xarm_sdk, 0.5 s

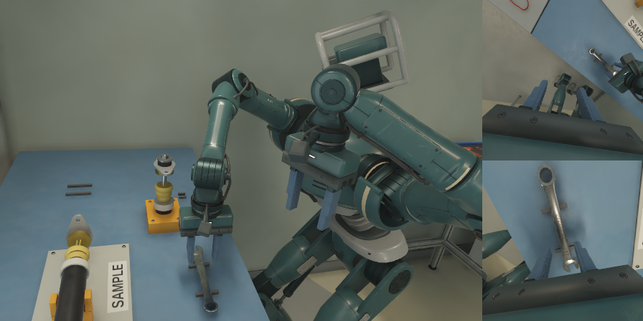R 456 96 47, 0 0 -100, 99 -15 0, 44. L 360 308 282, 1 -1 -100, 30 -95 1, 57. Base. Camera 706 734 603, -41 -81 -41, -91 40 10
right.set_servo_cartesian([455.9, 96.0, 46.5, 179.8, 0.1, 81.4])
right.set_gripper_position(340)
left.set_servo_cartesian([360.5, 308.4, 281.8, 179.2, -0.5, 17.4])
left.set_gripper_position(443)
base.move(0.0, 0.0, 0.0)

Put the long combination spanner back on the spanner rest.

right.set_servo_cartesian([426.1, 100.2, 145.1, 179.8, 0.1, 81.4])
left.set_servo_cartesian([360.3, 308.4, 281.9, 179.2, -0.5, 17.4])
base.move(0.1, -0.1, 0.0)
